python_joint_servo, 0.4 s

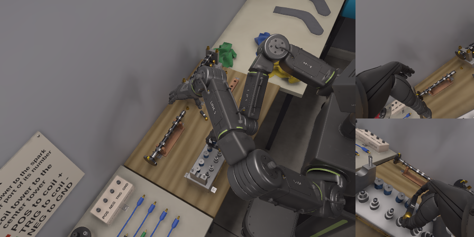R joints 115 5 -117 113 62 -64 127, 454 84 117, 1 21 -98, 100 -8 -1, 40, tips 13 3 105, 12 73 105, 6 38 52, -9 35 47, -18 34 43. L joints 140 24 -119 87 104 -68 57, 565 87 374, 0 0 -100, -100 0 0, 81, tips 13 10 103, 18 -89 104, 3 -90 105, -11 -90 102, -24 -88 86. Torso joints 697. Base. Camera 275 560 1108, 33 -45 -83, -88 -46 -10
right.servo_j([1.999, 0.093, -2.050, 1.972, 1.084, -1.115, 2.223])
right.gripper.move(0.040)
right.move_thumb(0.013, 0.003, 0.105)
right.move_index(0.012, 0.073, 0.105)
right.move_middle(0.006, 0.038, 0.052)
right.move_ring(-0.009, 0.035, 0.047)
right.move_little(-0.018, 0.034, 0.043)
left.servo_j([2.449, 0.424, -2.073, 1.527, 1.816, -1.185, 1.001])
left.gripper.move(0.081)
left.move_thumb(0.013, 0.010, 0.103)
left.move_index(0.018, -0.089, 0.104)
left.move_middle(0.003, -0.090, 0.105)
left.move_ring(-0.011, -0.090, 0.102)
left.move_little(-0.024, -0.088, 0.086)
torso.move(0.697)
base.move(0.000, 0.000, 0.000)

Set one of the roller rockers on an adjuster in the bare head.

right.servo_j([1.976, 0.085, -2.059, 1.960, 1.074, -1.118, 2.239])
right.gripper.move(0.024)
right.move_thumb(0.013, 0.023, 0.104)
right.move_index(0.014, 0.054, 0.104)
right.move_middle(0.006, 0.037, 0.053)
right.move_ring(-0.009, 0.036, 0.047)
right.move_little(-0.018, 0.035, 0.043)
